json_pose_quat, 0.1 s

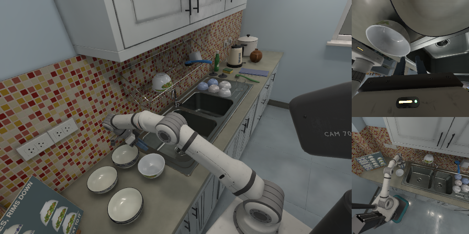R 647 109 941, -42 -43 -80, 88 -41 -24, 28. Base. Camera -4 398 1630, 63 -50 -59, -67 -74 -8
{"arm": {"position": [0.647, 0.109, 0.941], "rotation": [0.060, 0.779, 0.540, -0.312], "gripper": 0.028}, "base": [0.000, 0.000, 0.000]}

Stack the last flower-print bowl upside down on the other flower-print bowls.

{"arm": {"position": [0.644, 0.109, 0.930], "rotation": [0.060, 0.780, 0.540, -0.312]}}
